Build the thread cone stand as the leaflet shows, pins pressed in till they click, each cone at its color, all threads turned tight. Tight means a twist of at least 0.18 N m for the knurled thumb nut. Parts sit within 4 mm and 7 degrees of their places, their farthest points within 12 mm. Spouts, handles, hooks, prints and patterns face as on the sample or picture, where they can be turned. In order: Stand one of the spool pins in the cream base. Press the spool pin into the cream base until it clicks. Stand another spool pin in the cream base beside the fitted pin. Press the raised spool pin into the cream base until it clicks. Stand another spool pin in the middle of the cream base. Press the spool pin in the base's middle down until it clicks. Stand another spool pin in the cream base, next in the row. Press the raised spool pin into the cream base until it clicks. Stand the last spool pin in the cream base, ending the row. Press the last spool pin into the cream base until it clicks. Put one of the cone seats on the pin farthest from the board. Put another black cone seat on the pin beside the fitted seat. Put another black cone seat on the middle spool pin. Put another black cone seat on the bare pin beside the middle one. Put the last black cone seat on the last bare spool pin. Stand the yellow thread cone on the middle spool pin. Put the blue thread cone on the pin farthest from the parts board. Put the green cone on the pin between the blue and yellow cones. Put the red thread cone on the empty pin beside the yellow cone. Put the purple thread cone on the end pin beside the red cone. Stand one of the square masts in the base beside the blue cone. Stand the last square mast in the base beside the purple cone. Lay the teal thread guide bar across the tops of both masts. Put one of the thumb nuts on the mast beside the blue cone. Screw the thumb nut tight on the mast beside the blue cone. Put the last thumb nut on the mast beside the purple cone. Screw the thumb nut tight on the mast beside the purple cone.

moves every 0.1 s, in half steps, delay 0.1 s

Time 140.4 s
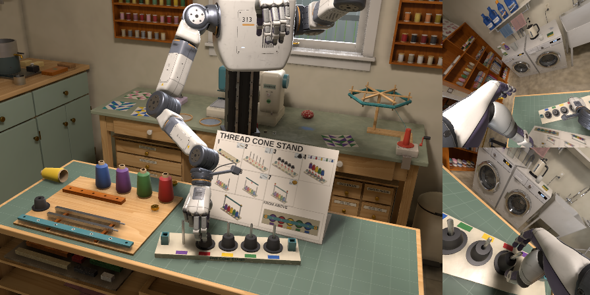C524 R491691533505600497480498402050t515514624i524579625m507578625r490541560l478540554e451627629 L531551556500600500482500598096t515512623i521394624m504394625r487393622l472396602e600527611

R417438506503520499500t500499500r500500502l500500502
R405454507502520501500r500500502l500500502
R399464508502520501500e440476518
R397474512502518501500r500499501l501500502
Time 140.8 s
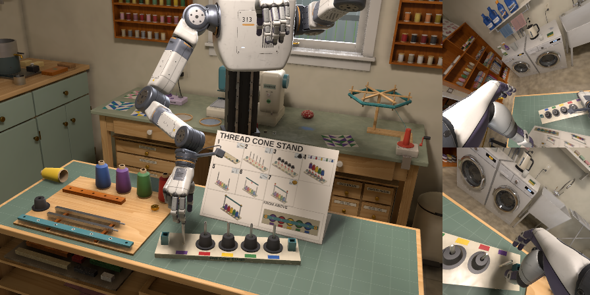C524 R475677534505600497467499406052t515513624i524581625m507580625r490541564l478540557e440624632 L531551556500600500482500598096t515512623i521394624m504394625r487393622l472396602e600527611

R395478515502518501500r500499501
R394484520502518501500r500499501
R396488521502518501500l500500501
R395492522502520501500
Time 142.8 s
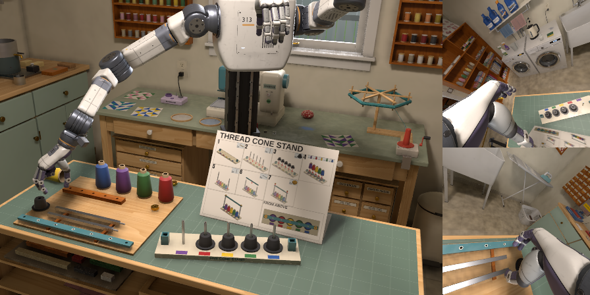C524 R367679573501600499414500448052t515513624i524581625m507580625r490540566l478539560e404600662 L531551556500600500482500598096t515512623i521394624m504394625r487393622l472396602e600527611

R426540552502520501500
R442542541501516503500
R458542532501514503500
R475534520502510501500
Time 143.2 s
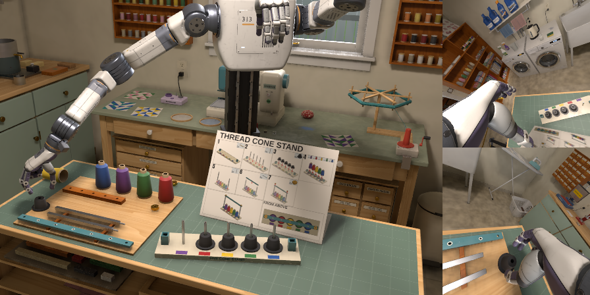C524 R351687584501600500408501461052t515513624i524581625m507580625r490540566l478539560e406602661 L531551556500600500482500598096t515512623i521394624m504394625r487393622l472396602e600527611

R487526508500508500500
R496516502
hold
hold
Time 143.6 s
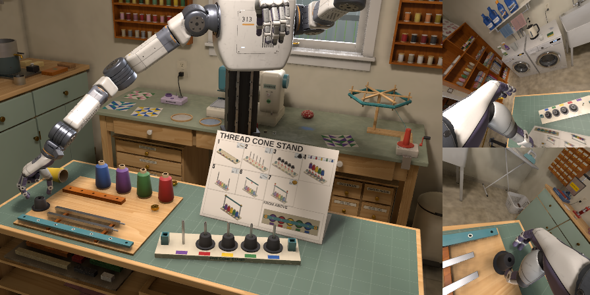C524 R347693587501600500406501467052t515513624i524581625m507580625r490540566l478539560e409606658 L531551556500600500482500598096t515512623i521394624m504394625r487393622l472396602e600526611

hold
hold
hold
R500514500
R500528500t500505500i499495500m500495500
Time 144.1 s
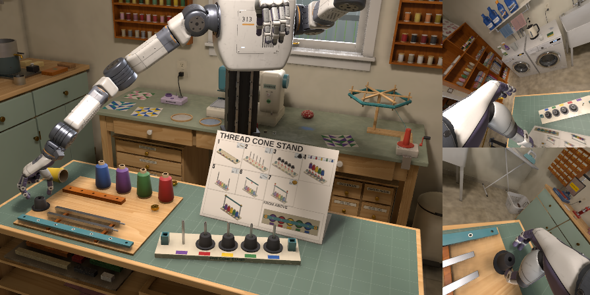C524 R347693587500600500406500466052t515513624i524581625m507580625r490540566l478539560e409606658 L531551556500600500482500598096t515512623i521394624m504394625r487393622l472396602e600526611

R501534498
R499530497t500505500i500495500m500496500
R500520500502500501500t500504500i500496500m500496500
Rt500504500i500496500m500496500
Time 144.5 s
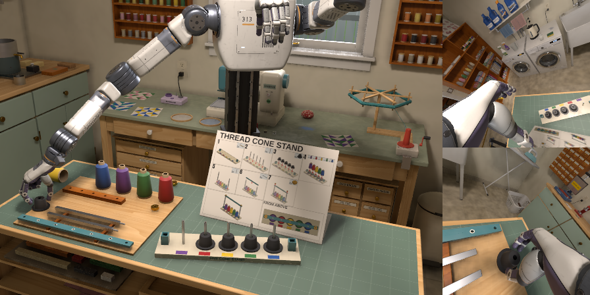C524 R347699587501600500406500466043t515518624i524576625m507576625r490540566l478539560e412610654 L531551556500600500482500598096t515512623i521394624m504394625r487393622l472396602e600526611

Ri500496500m500496500
Rt500504500i500496500m500496500
Rt499504500i500496500m500496500
Rt500499500i500501500m500496500
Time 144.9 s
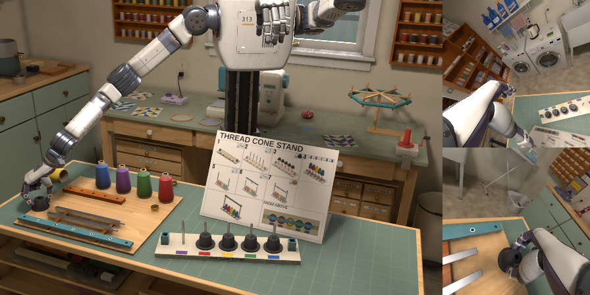C524 R347700587500600500406500466035t515521624i524571625m506571625r490540566l478539560e413610653 L531551556500600500482500598096t515512623i521394624m504394625r487393622l472396602e600526611

Rt500501500i500499500m499500500
Rt501507498i500497499m500499499r500500499l500500499
R500498500t501512498i499495499m500497499r500500497l501500497
R501482498500496500500t500509498m500497499
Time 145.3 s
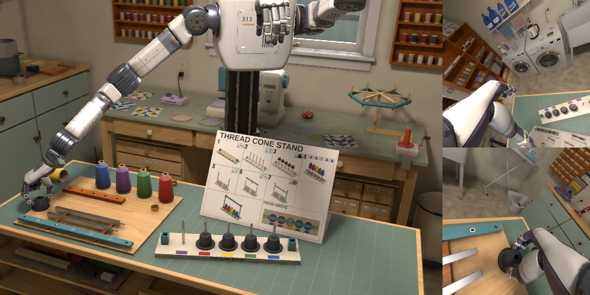C524 R347700587500600500406500466033t515522624i524571625m506569625r490540566l478539559e413610653 L531551556500600500482500598096t515512623i521394624m504394625r487393622l472396602e600526611

R506464494500492500500t500509498i499495499m500496499r500500497l501501497
R523448479500482500500r500500497
R544440464500470500500t501509499i500494499m500495499r500500497l500500498
R563442450500466500500r500500497l500500498e470462524
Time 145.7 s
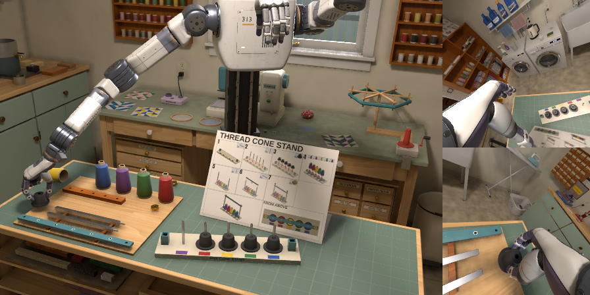C524 R349693584500600500408500460032t515523624i523571625m506569625r490540562l479540556e409606658 L531551556500600500482500598096t515512623i521394624m504394625r487393622l472396602e600527611

R576450442500464500500t501511498i499493499m500495498l500500498e477466509
R580458440501464498500t501514497m500495498r500501497l500501498
R584460440499464497500l500501498
R587464442498466499500l500501498
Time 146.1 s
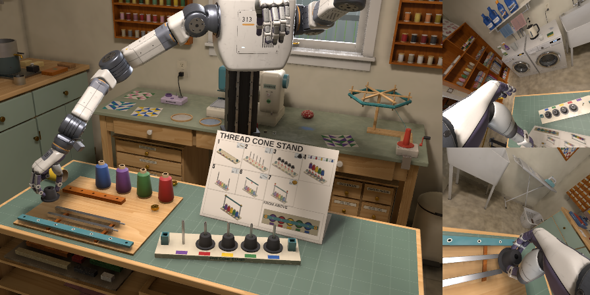C524 R364682573499600501422500438031t515523624i524570625m506569625r490540558l479541553e404599661 L531551556500600500482500598096t515512623i521394624m504394625r487393622l472396602e600527611

R588470445500466500500i499493498m500494498r499501499
R591470445500466500500
R593472448500466500500
R596476451499466497500t502514497r500502499
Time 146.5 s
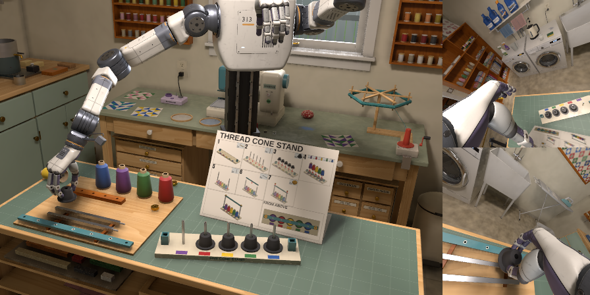C524 R383675560499600500440500420031t515523624i523570625m506569625r490541557l478542551e404598658 L531551556500600500482500598096t515512623i521394624m504394625r487393622l472396602e600527611

R597478453499466497500
R600480455500466500500
R600482460500466500500
R602484464498466499500
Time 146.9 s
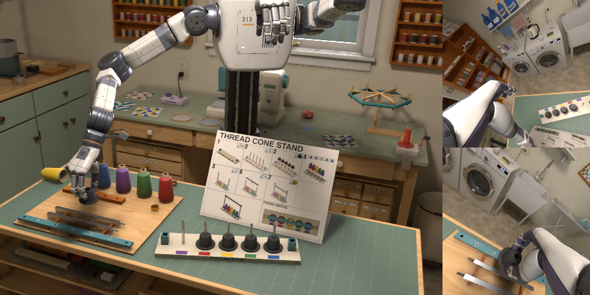C524 R404670550499600500463500407031t515523624i523570625m507569625r490543556l478542551e406600652 L531551556500600500482500598096t515512623i521394624m504394625r487393622l472396602e600527611

R601484465498466499500
R603488469501466498500
R607490471501464498500
R606492476500464500500
